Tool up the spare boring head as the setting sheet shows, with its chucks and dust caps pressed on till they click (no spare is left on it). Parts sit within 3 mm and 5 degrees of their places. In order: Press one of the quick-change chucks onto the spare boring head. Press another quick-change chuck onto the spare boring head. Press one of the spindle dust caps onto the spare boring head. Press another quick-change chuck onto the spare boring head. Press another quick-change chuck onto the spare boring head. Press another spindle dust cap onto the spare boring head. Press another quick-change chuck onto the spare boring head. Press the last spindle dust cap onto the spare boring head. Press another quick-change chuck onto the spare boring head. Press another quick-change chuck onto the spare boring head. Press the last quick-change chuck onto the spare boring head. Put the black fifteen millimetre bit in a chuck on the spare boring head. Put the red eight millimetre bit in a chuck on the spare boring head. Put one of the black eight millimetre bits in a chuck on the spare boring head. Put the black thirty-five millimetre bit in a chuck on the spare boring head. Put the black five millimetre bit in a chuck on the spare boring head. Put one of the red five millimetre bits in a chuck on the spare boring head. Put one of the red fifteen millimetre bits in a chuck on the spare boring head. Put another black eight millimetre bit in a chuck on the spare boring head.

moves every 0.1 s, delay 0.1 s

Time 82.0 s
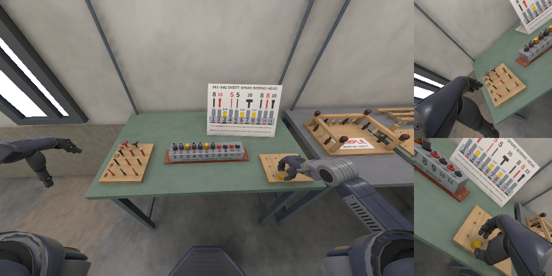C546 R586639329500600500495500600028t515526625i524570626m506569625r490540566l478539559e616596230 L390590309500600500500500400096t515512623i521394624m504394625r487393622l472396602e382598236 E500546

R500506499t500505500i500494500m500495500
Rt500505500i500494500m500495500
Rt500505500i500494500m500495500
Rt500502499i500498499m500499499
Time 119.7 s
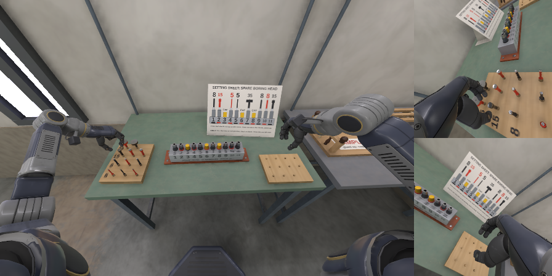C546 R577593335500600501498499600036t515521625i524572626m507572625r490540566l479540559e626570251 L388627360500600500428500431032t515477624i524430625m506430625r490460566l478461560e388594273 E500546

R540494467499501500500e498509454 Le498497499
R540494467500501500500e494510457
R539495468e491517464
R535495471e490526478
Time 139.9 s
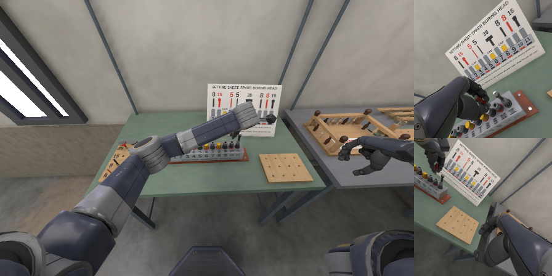C546 R609589308500600500500500600036t515521625i524572626m507572625r490540566l479540559e619588224 L530611363500600506504506400000t515460624i524443625m506448625r490458558l478459553e457582312 E500546

hold
hold
hold
L498499499
hold
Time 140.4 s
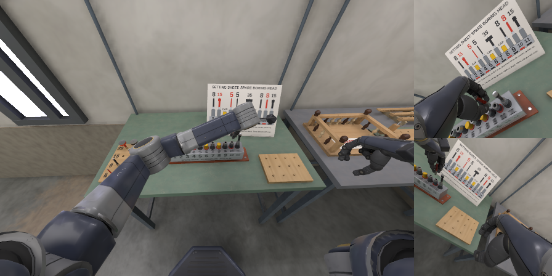C546 R609589308500600500500500600036t515521625i524572626m507572625r490540566l479540559e619588224 L530611363500600506504506400000t515460624i524443625m506448625r490459559l479460554e457582312 E500546

L498499499
hold
hold
L500508502
L501516505
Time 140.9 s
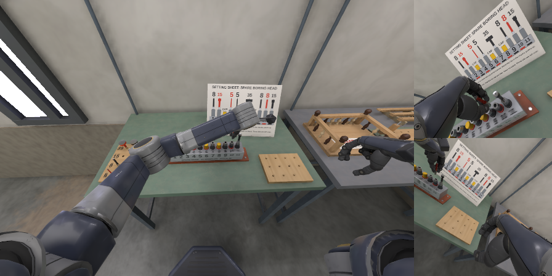C546 R609589308500600500500500600036t515521625i524572626m507572625r490540566l479540559e619588224 L530611363500600506504506400000t515460624i524443625m506448625r490459559l479460554e457582312 E500546

L501515503
L500510500
L499507499
L499505498
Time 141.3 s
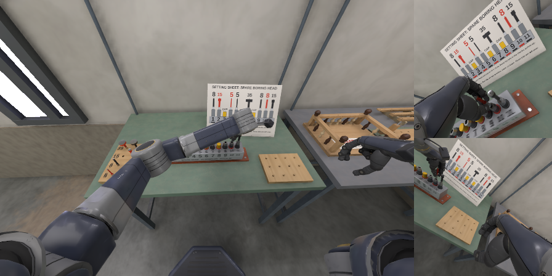C546 R609589308500600500500500600036t515521625i524572626m507572625r490540566l479540559e619588224 L530617364500600506504506400000t515460624i524443625m506448625r490459559l479460554e457585311 E500546

L498504499
L499503499
hold
hold
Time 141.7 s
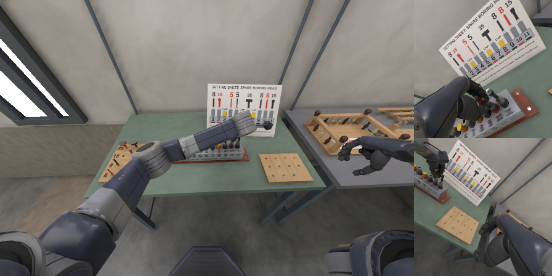C546 R609589308500600500500500600036t515521625i524572626m507572625r490540566l479540559e619588224 L530620364500600506504506400000t515460624i524443625m506448625r490459559l479460554e457586311 E500546

hold
L498504499
L498507499
L499505499
hold
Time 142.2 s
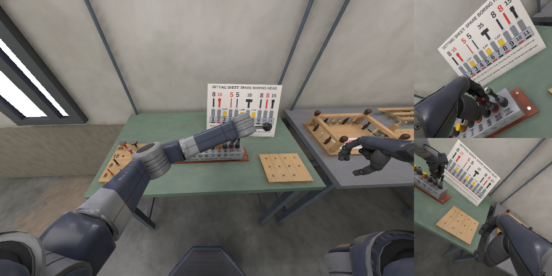C546 R609589308500600500500500600036t515521625i524572626m507572625r490540566l479540559e619588224 L530621364500600506504506400000t515460624i524443625m506448625r490459559l479460554e457587310 E500546

L499500498
hold
Lt502496499i499503499m501500500
Lt501499500i500501500m501500500
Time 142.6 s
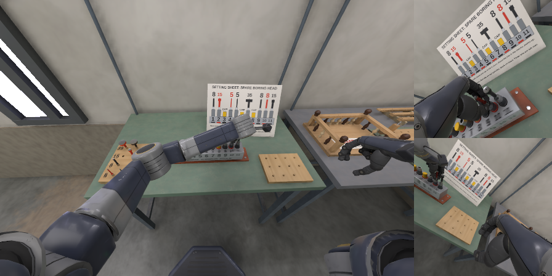C546 R609589308500600500500500600036t515521625i524572626m507572625r490540566l479540559e619588224 L530622364500600506504506400000t515460624i524443625m506448625r490459559l479460554e457587310 E500546

L499500499t500501500i500499500m500499500
Lt499502500i500498500m500498500
L499499499t499503500i500497500m500496500
L499498499t500504500i500496500m500495500
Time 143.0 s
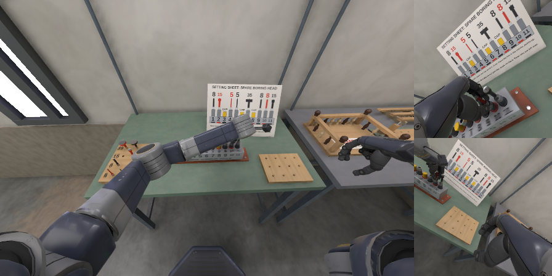C546 R609589308500600500500500600036t515521625i524572626m507572625r490540566l479540559e619588224 L530622364500600506504506400002t515462624i525441626m506447625r490459559l479460554e457587310 E500546

L499497499t500512500i500489500m500484500r500500502l500500502
Lt500513500m500484500l500500503
L499498499i499494500m500489500l500500503
L499497499r500500502
